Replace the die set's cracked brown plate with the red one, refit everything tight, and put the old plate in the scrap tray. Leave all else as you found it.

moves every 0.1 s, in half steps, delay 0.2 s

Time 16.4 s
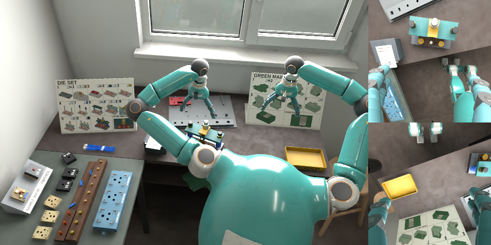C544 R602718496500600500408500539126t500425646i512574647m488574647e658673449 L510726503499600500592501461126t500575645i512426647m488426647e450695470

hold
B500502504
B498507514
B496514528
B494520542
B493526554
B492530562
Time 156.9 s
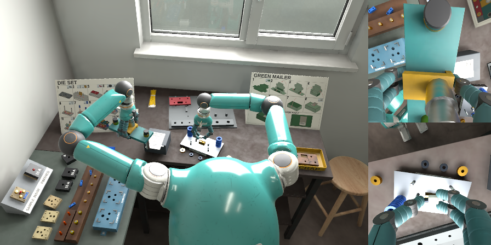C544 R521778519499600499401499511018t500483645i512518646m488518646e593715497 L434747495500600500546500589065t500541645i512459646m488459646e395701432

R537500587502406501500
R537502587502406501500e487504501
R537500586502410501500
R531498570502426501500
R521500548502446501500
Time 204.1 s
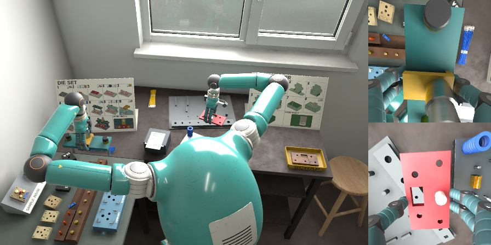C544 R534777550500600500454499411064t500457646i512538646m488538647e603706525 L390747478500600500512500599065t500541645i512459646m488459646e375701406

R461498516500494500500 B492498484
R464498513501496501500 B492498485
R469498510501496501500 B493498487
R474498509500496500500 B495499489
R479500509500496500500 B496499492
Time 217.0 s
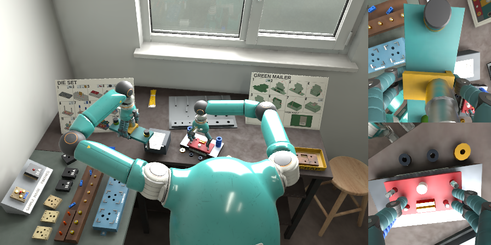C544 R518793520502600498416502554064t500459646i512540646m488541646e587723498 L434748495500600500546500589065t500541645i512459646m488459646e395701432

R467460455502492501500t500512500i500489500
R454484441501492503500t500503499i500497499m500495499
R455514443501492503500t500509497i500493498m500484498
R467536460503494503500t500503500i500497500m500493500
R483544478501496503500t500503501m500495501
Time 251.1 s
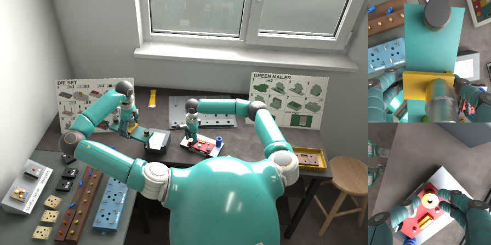C544 R506790519499600500447500585030t500476646i512522647m488523647e578723498 L435747495500600500546500589065t500541645i512459646m488459646e395701432

R502498501500388500500
R502498501500388500500e498500499
R502500501500386500500
R500500500499388502500
R500502500500388500500e500500500
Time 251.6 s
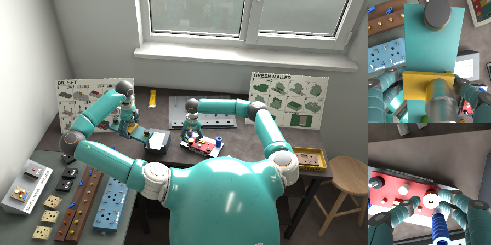C544 R506790519500600500400500496030t500476646i512523647m488523647e578722498 L435747495500600500546500589065t500541645i512459646m488459646e395701432

R500498500502388501500
R500498500500386500500
R502500501500386500500e498498499
R500498500500388500500
R498498499500386500500
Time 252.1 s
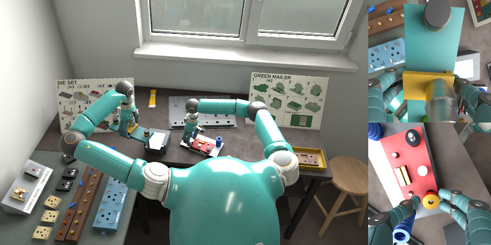C544 R506790520500600500453500412030t500476646i512523647m488523647e578723498 L435747495500600500546500589065t500541645i512459646m488459646e395701432

R498502499500388500500
R498498499499386502500e500498500 Lt500454483i500540488
R500498500499388502500
R500498500502388501500
R499500497502394501500e500498500
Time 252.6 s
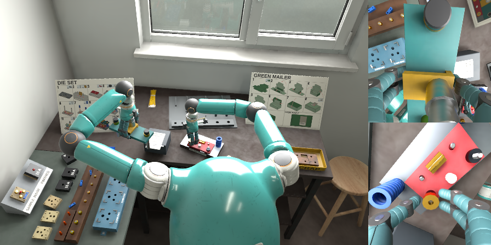C544 R506790520499600499553500415030t500476646i512523647m488523647e577723498 L435747495500600500546500589065t500541645i512459646m488459646e395701432

R499500497500434500500
R501498498500474500500
hold
hold
R503500499500502500500t500505500i500495500m500495500
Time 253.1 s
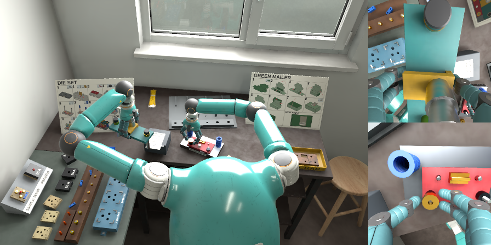C544 R506790520500600500592500461030t500476646i512523647m488523647e577723498 L435747495500600500546500589065t500541645i512459646m488459646e395701432

R503500499500504500500m500494500
R501500498500508500500t500506500i500495500m500494500
R501498498500518500500t500501500i500495500m500494500
R503498499500548500500i500495500m500499500
R502500501500580500500i500495500m500499499
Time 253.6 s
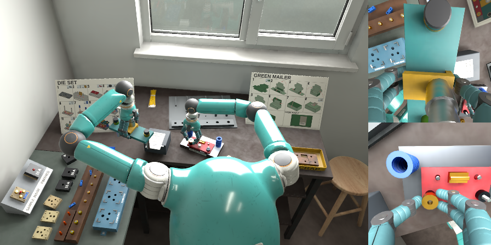C544 R506790520500600500587500451021t500480646i512517647m488518648e577723498 L435747495500600500546500589065t500541645i512459646m488459646e395701432

R502500501500602500500t500505498i500498499m500495498e500496500
R501500498500610500500t500511496i500496498m500490497
R501498498500614500500t500515495i500493497m500487496
R501498498500614500500t500513495e500498500
R499498497500612500500t500514495i500492497m500486496
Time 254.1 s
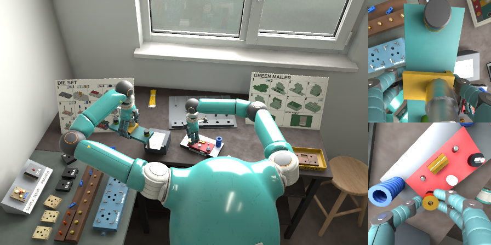C544 R506790520500600500520500402018t500481645i512514646m488518647e578723498 L435747495500600500546500589065t500541645i512459646m488459646e395701432

R499498497500614500500t500512495m500487495
R498498499500612500500t500514495i500491497m500486495e500498500
R498498499500612500500t500516494i500490496m500485494
R500498500500614500500t500516493i500489496m500484494
R499498502500614500500e500496500
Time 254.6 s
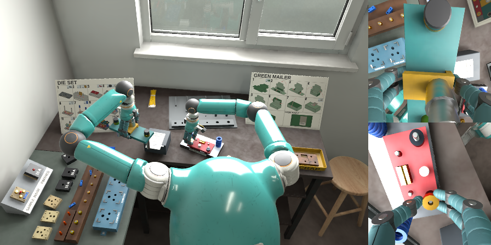C544 R506790519499600499426499433017t500481645i512514646m488517647e578723498 L435747495500600500546500589065t500541645i512459646m488459646e395701432

R499498502501614498500
R499498502501612498500
R501498503503614499500
R501498503502614501500e502494501
R503498503500616500500
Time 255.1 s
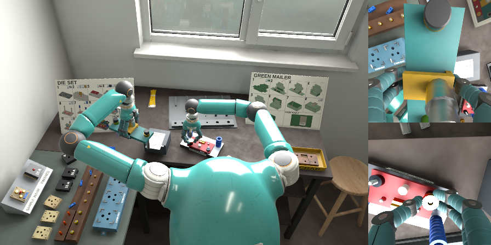C544 R506790519500600500404500530017t500481645i512514646m488517647e577723498 L435747495500600500546500589065t500541645i512459646m488459646e395701432

R503498503500614500500
R503498503501614498500e498498499
R503498503501614498500
R505498504501614498500
R506498502500612500500e502496501
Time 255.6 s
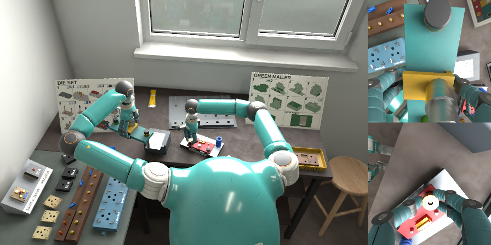C544 R505790519499600500479500598017t500481645i512514646m488517647e577723498 L434747495500600500546500589065t500541645i512459646m488459646e395701432

R506498502500614500500
R506498502498616499500
R506498501498614499500e502496501
R504498500501614498500
R504498500501614498500
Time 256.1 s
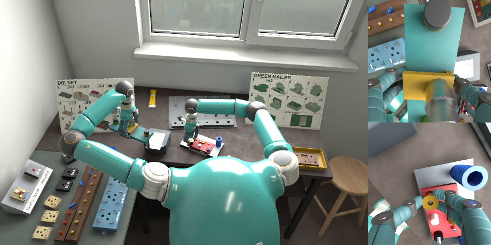C544 R505790520499600500573501568017t500481645i512514646m488517647e577722498 L434747495500600500546500589065t500541645i512459646m488459646e395701432

R505498498500606500500
R505498498500568500500e502496501
R503498497498524499500
hold
hold
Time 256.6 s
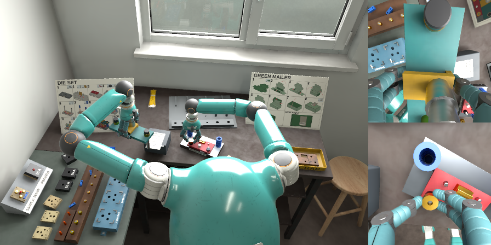C544 R506790520499600500600501503017t500481645i512513646m488517647e577722498 L435747495500600500546500589065t500541645i512459646m488459646e395701432

R502498496500498500500t500513495i500493497m500489496
R502498496500488500500t500504499i500498499m500496499
R502498496500450500500t500499500i500501500m500501500
R502498496500410500500t500498500i500502500m500502500
R502500496502392501500t500497500i500502500m500504500e502498501
R502500496502388501500t500496500i500503500m500504500
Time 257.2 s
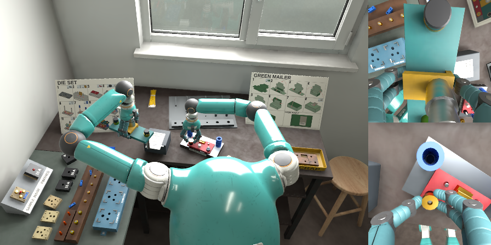C544 R506790520499600500596501527020t500479646i512515646m488518647e577722498 L435747495500600500546500589065t500541645i512459646m488459646e395701432

R501498498500388500500t500496500i500507500m500504500
R501498498500386500500t500498500i500507500
R503500499500388500500t500501500i500504500e500498500
R505500498500388500500i500501500
R503498499500388500500
